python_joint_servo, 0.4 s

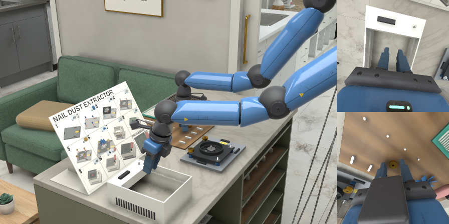R joints 27 25 63 0 -89 -32, 527 -449 33, 0 0 -100, 9 -100 0, 39. L joints -13 45 45 9 -74 152, 716 34 131, 24 -20 -95, -64 -77 0, 24. Torso joints 829. Base. Camera 803 1247 864, -11 -91 -40, -99 13 -2
right.servo_j([0.479, 0.440, 1.107, -0.005, -1.548, -0.564])
right.gripper.move(0.039)
left.servo_j([-0.229, 0.785, 0.778, 0.150, -1.284, 2.655])
left.gripper.move(0.024)
torso.move(0.829)
base.move(0.000, 0.000, 0.000)

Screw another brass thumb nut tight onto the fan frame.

right.servo_j([0.479, 0.444, 1.073, -0.005, -1.518, -0.565])
right.gripper.move(0.012)
left.servo_j([-0.229, 0.786, 0.775, 0.150, -1.283, 2.655])
